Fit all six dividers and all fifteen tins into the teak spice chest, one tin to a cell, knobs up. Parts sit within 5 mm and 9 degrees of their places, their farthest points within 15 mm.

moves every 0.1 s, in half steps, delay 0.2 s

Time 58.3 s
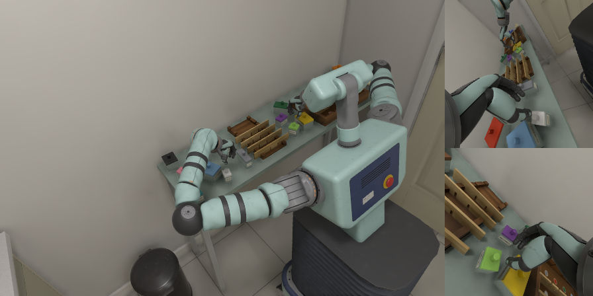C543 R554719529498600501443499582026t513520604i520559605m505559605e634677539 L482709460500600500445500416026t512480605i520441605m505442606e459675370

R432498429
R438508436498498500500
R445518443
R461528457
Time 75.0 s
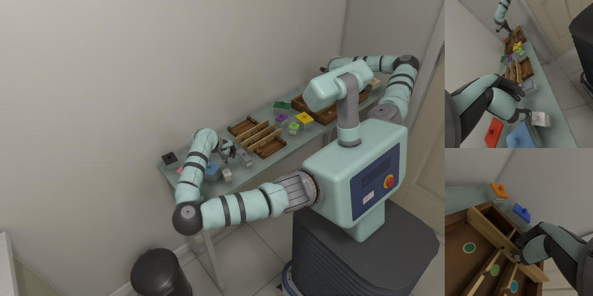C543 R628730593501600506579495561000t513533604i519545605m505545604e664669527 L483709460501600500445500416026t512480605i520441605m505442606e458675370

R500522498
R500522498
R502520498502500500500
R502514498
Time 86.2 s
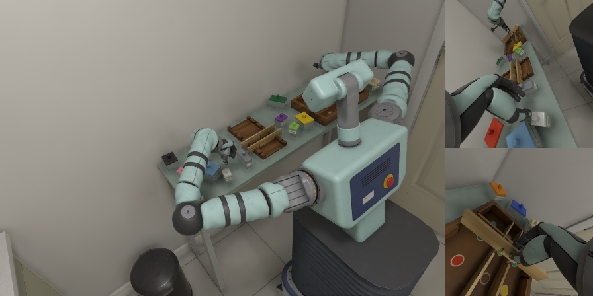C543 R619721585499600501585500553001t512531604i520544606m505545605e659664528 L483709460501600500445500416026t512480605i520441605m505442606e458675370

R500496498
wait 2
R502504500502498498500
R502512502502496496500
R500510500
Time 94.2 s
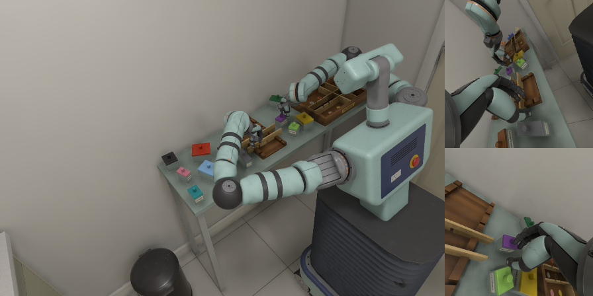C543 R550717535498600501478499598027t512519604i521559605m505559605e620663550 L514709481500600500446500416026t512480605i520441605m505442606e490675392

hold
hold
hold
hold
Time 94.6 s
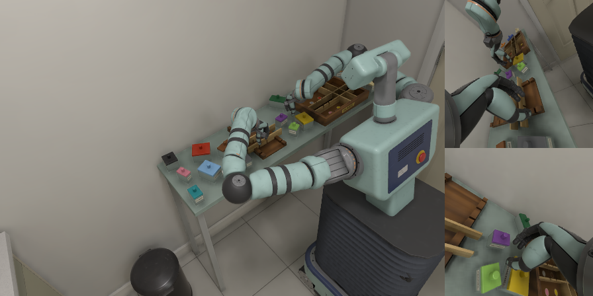C543 R552717536498600501478499598027t512519604i521559605m505559605e622663551 L515710482501600500446501416026t512480605i520441605m505442606e492675393

hold
hold
hold
R484498486500494500500 L485494490500496500500
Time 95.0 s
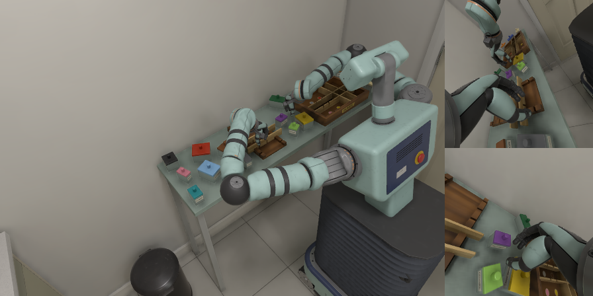C543 R553717536498600501478499598027t512519604i521559605m505559605e622663551 L516709483500600500445500416026t512480605i520441605m505442606e492675393

R467498474500488500500 L468490482500490500500
R447502457500482500500 L449490473500486500500
R432508447500476500500 L432492465500482500500
R425514442500472498500e438546464 L422496460500478502500
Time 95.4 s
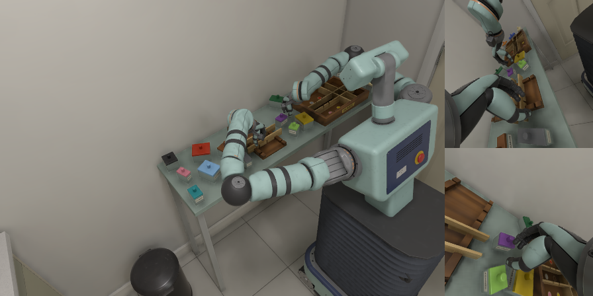C543 R547718532498600501472499596027t512519604i521559605m505559605e616665547 L510708480501600500450501414026t512480605i520441605m505442606e495670387

R423516442500472500500 L421496458500478502500
R426518444498474500500 L420494460500478502500
R436520449500476500500 L420494460500478502500
R449524459500480502500 L422498460500478502500
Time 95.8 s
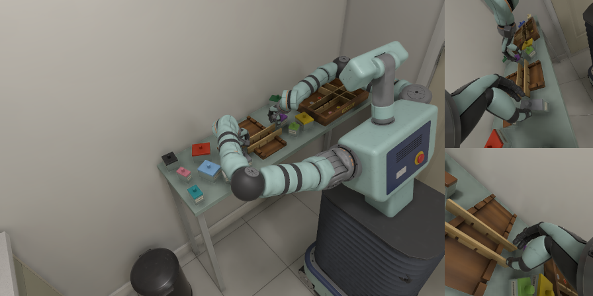C543 R530721519500600500454500589027t512519604i521559605m505559605e602673538 L493708471501600500464500407026t512480605i520441605m505442606e505652382

R464526469500486502500 L432500463500480502500e499506492
R482520484500492502500 L451502472498486502500
R497510496 L470502482498490500500
R504504501 L487502490
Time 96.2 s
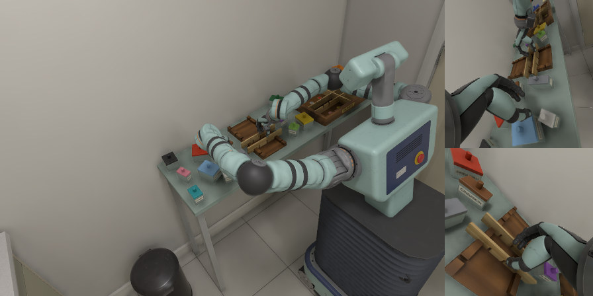C543 R519727511501600500443500582027t512519604i521559605m505559605e597679531 L476708463500600501479501402026t512480605i520441605m505442606e507650380

L500498498
L504496499500500502500
hold
R502496498
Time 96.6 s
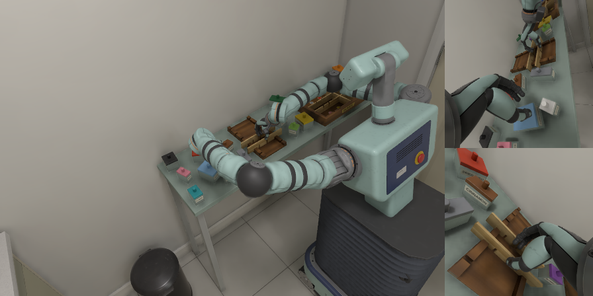C543 R519728511500600500442500581027t512519604i521559605m505559605e597680532 L473709462501600500483500402026t512480605i520441605m505442606e507650380

hold
hold
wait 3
L504496501
hold
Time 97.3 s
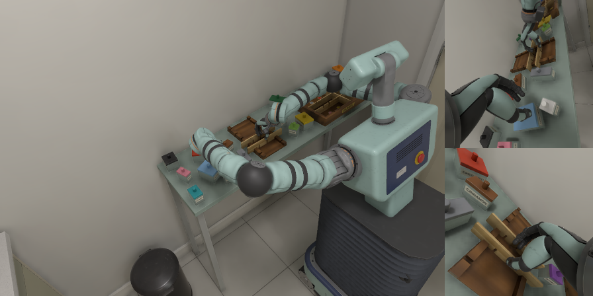C543 R519728511500600500442500581027t512519604i521559605m505559605e597680531 L473709462500600500483500402026t512480605i520441605m505442606e507650380

hold
R504506501t500502500i499498500m500498500
R504514501t500505500i499496500m500496500
R504518501i500496500
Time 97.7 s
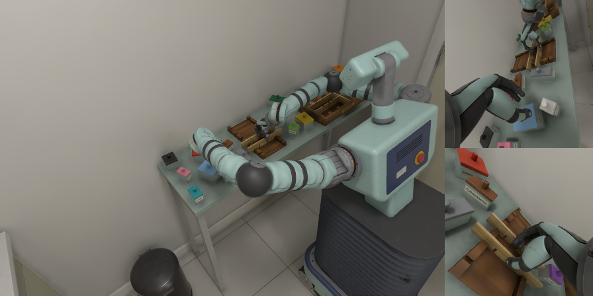C543 R519729511500600500442500581026t512520604i520558605m505559605e597680532 L473709462500600500483500402026t512480605i520441605m505442606e506650380

R504518501t500504500i500496500m500496500
R504516501t500504500i500496500m500496500
R504514499i500496500m500496500
R504506499t500504500i500495500m500496500
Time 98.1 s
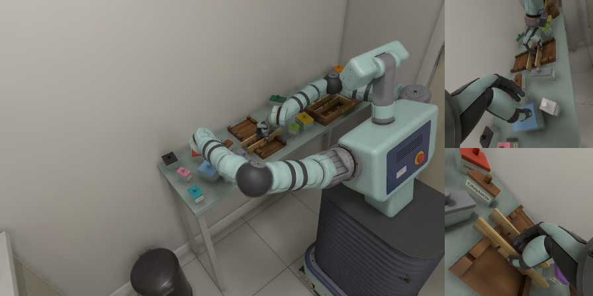C543 R519734511500600500442500581016t512525604i520554605m505554605e597683532 L473709462500600500483500402026t512480605i520441605m505442606e506650380

Rt500504500i500495500m500496500
Rt500504500i500495500m500496500
Rt500504500i500495500m500496500
Rt500504500i500495500m500495500
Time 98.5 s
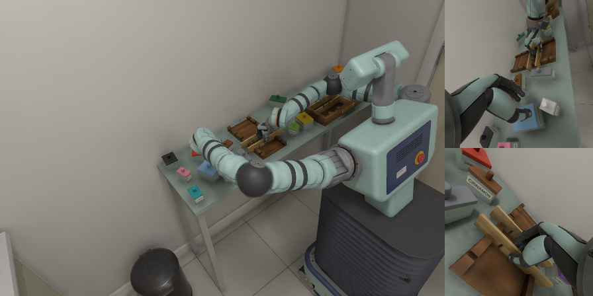C543 R519735511500600500442500581006t513529604i520548605m505549605e597684532 L473709462500600500483500402026t512480605i520441605m505442606e506650380

Rt500504500i500498500m500495500
Rt500501500m500499500
Rt501505498i499496498m500499498
Rt501509497i499494498m499497498
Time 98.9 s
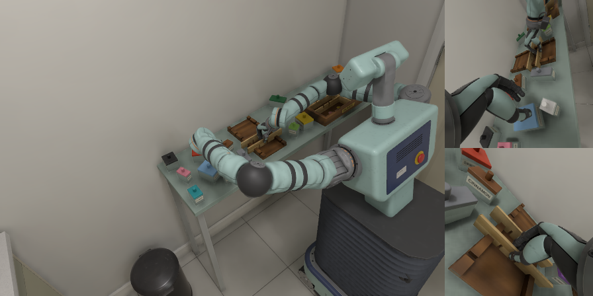C543 R519735511500600500442500581003t513531605i520546606m506546606e597684532 L473709462500600500483500402026t512480605i520441605m505442606e506650380

R502490498t501511496i498494498m499495498
R502474498
R504456501t501511496i498493498m500495498
R509436505500496500500
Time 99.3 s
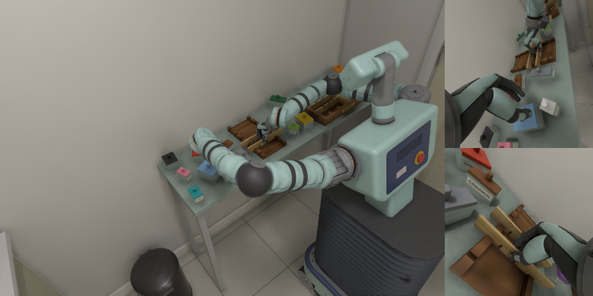C543 R519733511500600500442500581001t513532604i520545606m505546605e597682532 L473709462500600500483500402026t512480605i520441605m505442606e506650380

R519422510500492500500i499493497
R537426523500482500500
R558438538500472500500
R568462549500468500500
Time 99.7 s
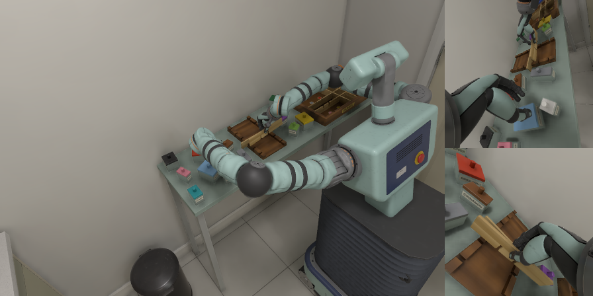C543 R523718514500600500436500577001t512532604i520544606m505546605e602674537 L473709462500600500483500402026t512480605i520441605m505442606e506650380

R572484552500464498500
R572496552500464498500e587538560
R572500552500464498500
R572502552500464498500
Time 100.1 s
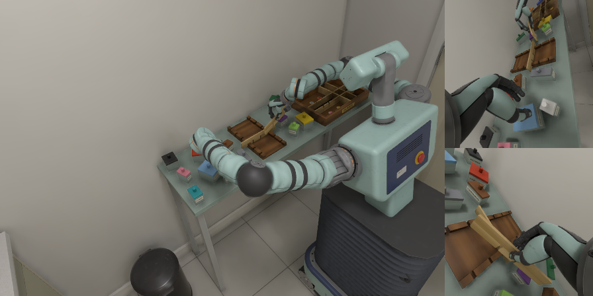C543 R538713525500600500418499557001t512532604i520544605m505546605e620678552 L473709462500600500483500402026t512480605i520441605m505442606e506650380

R572502550500464500500
R574502550500462500500
R572502552500464498500
R572502552500464498500
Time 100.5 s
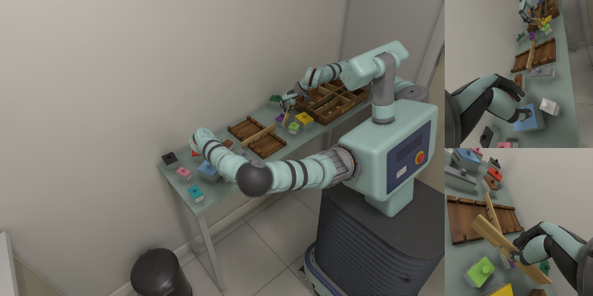C543 R553714537499600501405499532001t512532604i520544605m505546605e642685560 L473709462500600500483500402026t512480605i520441605m505442606e506650380

R572502552500464500500
R572500552500464500500e581522498
R572500550500464498500e571520493
R570502549500464498500
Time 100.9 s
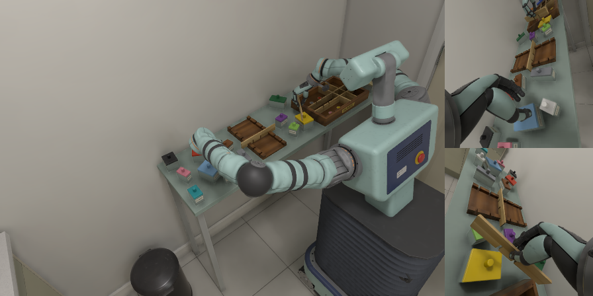C543 R569715548499600501400499505001t512532604i520544605m505546605e663689562 L473709462500600500483500402026t512480605i520441605m505442606e506650380

R570502551500464500500
R570502549500462500500
R570500549502462498500
R568502549502466498500
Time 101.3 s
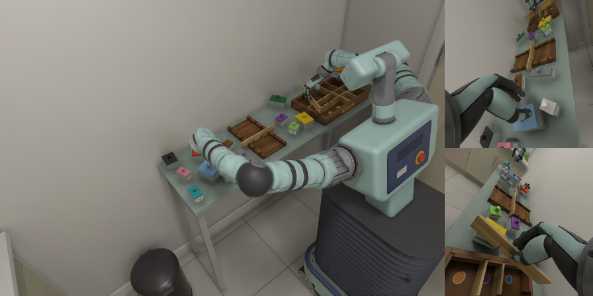C543 R584715560499600501403499476001t512532604i520544605m505546605e677691559 L473709462500600500483500402026t512480605i520441605m505442606e506650380

R565506547500468498500
R557510540500470498500
R548516532500474500500
R530518520500484500500
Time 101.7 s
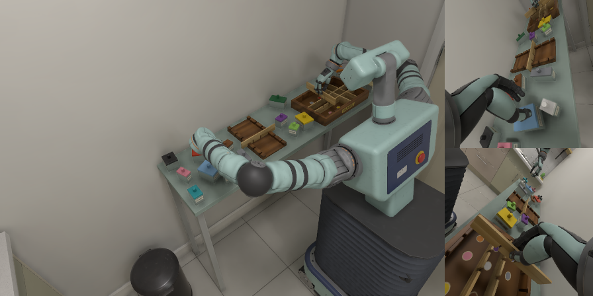C543 R598717570499600501412499453001t512532604i520544605m505546605e684692557 L473709462500600500483500402026t512480605i520441605m505442606e506650380

R513518508502494498500
R504510501
hold
Ri498495498m499494496
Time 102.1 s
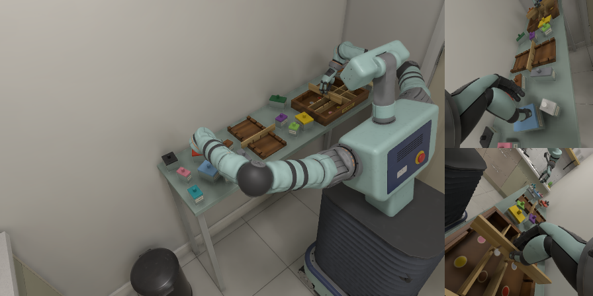C543 R602721573499600501415500447001t512532604i520544605m505546605e685693557 L473709462500600500483500402026t512480605i520441605m505442606e506650380

hold
hold
R502502500496498501500
R500506500492498503500
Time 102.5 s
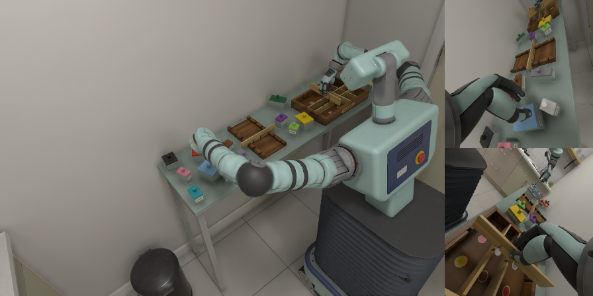C543 R602721573499600502415500447001t512532604i520545606m505545604e685693557 L473709462500600500483500402026t512480605i520441605m505442606e506650380

R500506500491498505500
R502504498492498503500
R502502498496500501500i499494498m500495498
R500504498
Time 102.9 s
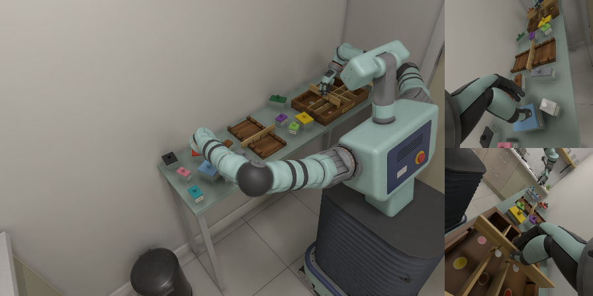C543 R602723573496600495416494446001t512532604i520545606m505545604e684695557 L473709462500600500483500402026t512480605i520441605m505442606e506650380

R502510498500500500500
R502514498
R500510502
R498504504
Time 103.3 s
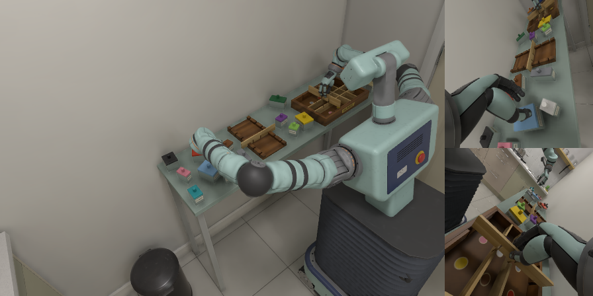C543 R602725573496600494416494446001t512532604i520545606m505546605e684697556 L473709462500600500483500402026t512480605i520441605m505442606e506650380

R500508500506500503500
R504510497509500505500
R504508497505500505500
R504502497
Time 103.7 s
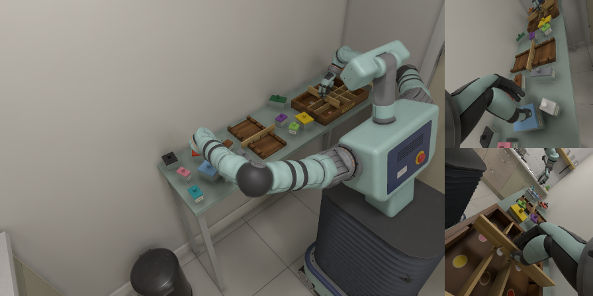C543 R601727573494600498416494446000t512532604i520545606m505546605e685698556 L473709462500600500483500402026t512480605i520441605m505442606e506651380

hold
hold
R502496498
R502492496
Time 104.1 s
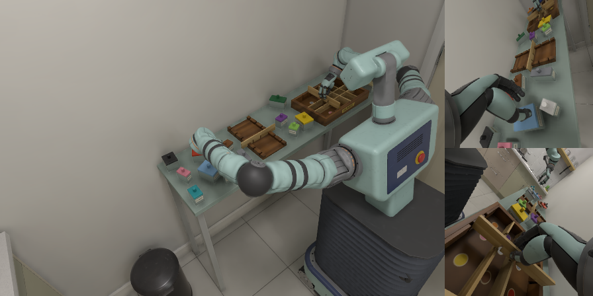C543 R602727573493600498416493446000t512532604i520545606m505546605e686698555 L473709462500600500483500402026t512480605i520441605m505442606e506650380

R505484495500496502500
R507476495500494502500
R505484495500496502500
R502496496
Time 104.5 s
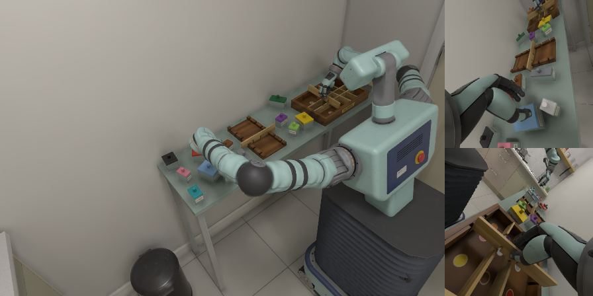C543 R602725573493600498418493444001t512532604i520545606m505545605e686697556 L473709462500600500483500402026t512480605i520441605m505442606e506650380

R502508498
R502514498
R505512495
R507506493
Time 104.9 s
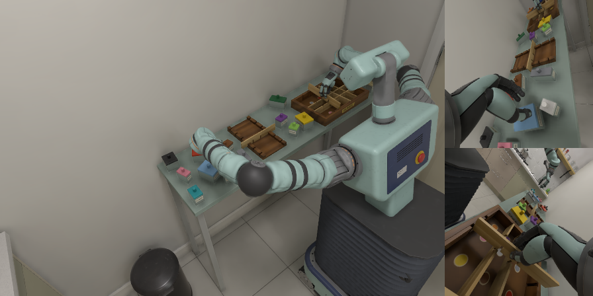C543 R602726573492600498418492443000t511532604i520545606m505545605e686698555 L473709462500600500483500402026t512480605i520441605m505442606e506650380

R505506495497500496500t505510497
R502506498493500493500
R500504500493500495500
hold
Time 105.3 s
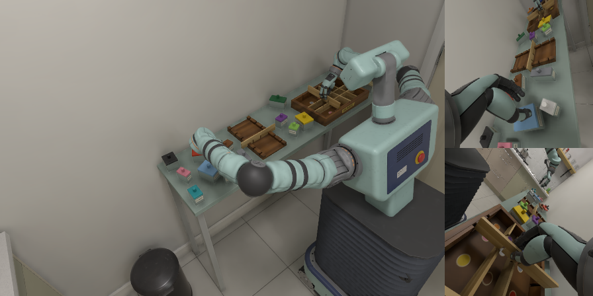C543 R602728573494600495418493443001t511532604i520545606m505545605e685698556 L473709462500600500483500402026t512480605i520441605m505442606e506650380

R502502496500500500500
hold
hold
R504498499
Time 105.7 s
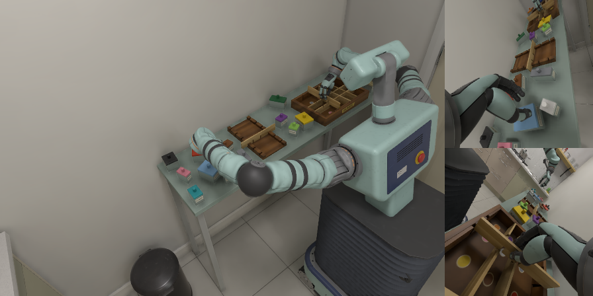C543 R602728573495600494418493444001t511532604i520545606m505545605e684698556 L473709462500600500483500402026t512480605i520441605m505442606e506650380

R504494499
R504490497
R505484495498498502500
R505482495498496502500
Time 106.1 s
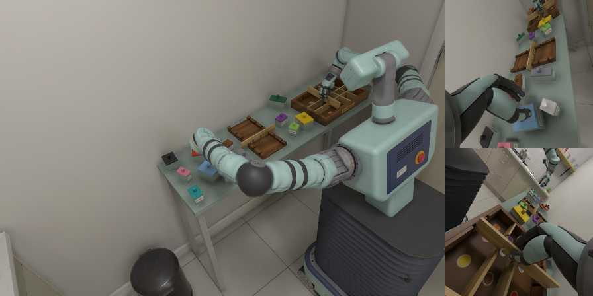C543 R602727573495600494418493444001t512532604i520545606m505545605e685698556 L473709462500600500483500402026t512480605i520441605m505442606e506650380

R504484497
hold
R502500498
R502510498
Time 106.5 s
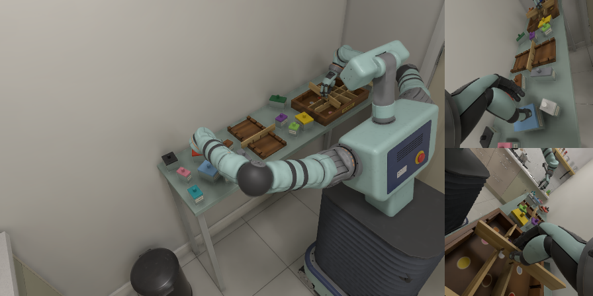C543 R603725572495600493419492442001t512531604i520545606m505545605e685697556 L473709462500600500483500402026t512480605i520441605m505442606e506650380

R502514496
R505510495
R505506493
R505506495497500496500
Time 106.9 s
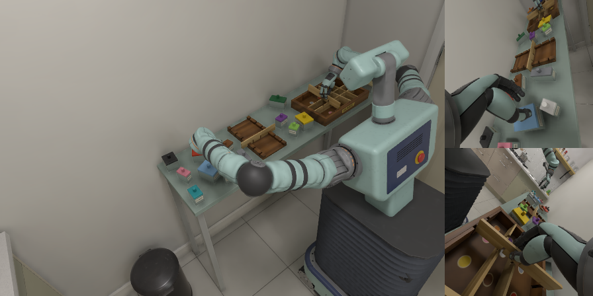C543 R603727572494600493419491442001t512531604i520545606m505545605e685698556 L473709462500600500483500402026t512480605i520441605m505442606e506650380

R502506498493500493500
hold
hold
R504502499498500500500
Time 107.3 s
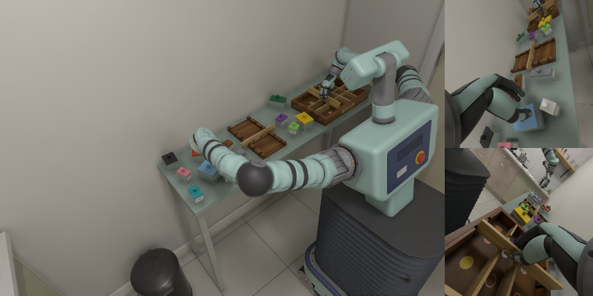C543 R603728572497599490419492443001t512531604i520544606m505545605e683698556 L473709462500600500483500402026t512480605i520441605m505442606e506650380

hold
hold
R502498498
R502492498
